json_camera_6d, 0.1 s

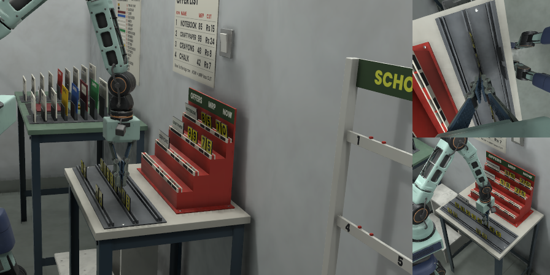R -249 122 1599, -5 97 24, -92 4 -38, 3. Base. Camera 572, 5 -97 -24
{"arm": {"position": [-0.249, 0.122, 1.599], "rotation": [0.378, 0.240, -0.894, -0.924, 0.043, -0.380], "gripper": 0.003}, "base": [0.000, 0.000, 0.000]}

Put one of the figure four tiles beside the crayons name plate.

{"arm": {"position": [-0.235, 0.094, 1.607], "rotation": [0.380, 0.240, -0.894, -0.924, 0.043, -0.381], "gripper": 0.000}, "base": [0.000, 0.000, 0.000]}
